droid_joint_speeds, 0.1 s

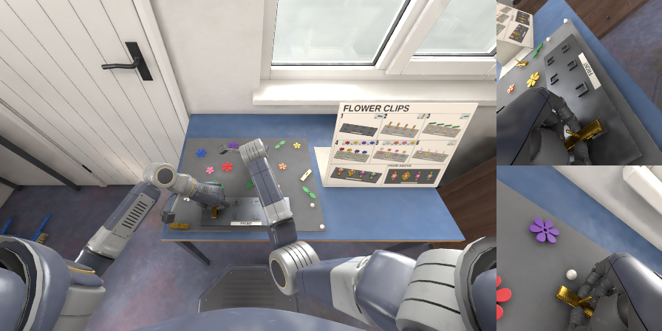R joints -48 29 31 72 -33 -65 31, 556 -17 4, 0 0 -100, 99 -15 0, 2, tips 18 34 106, 18 58 108, 7 44 69, -10 40 61, -21 39 55. L joints 75 32 -96 100 66 -77 -65, 355 112 11, 0 -3 -100, -3 100 -3, 3, tips 18 -34 106, 18 -58 107, 6 -45 62, -10 -43 56, -22 -42 51. Torso joints 564. Base. Head 0 56. Camera 104 1 653, 56 0 -83, 0 -100 0

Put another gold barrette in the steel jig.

[0.00, 0.00, 0.00, 0.00, 0.00, 0.00, 0.00, 1.00, 0.000, 0.000, 0.000, 0.000, 0.000, 0.000, 0.000, 0.000, 0.000, 0.000, 0.000, 0.000, 0.000, 0.000, 0.000, 0.00, 0.00, 0.00, 0.00, 0.00, 0.00, 0.00, 1.00, 0.000, 0.000, 0.000, -0.003, -0.013, 0.010, 0.000, 0.000, 0.000, 0.000, 0.000, 0.000, 0.000, 0.000, 0.000, 0.000, 0.000, 0.000, 0.00, 0.00, 0.00]
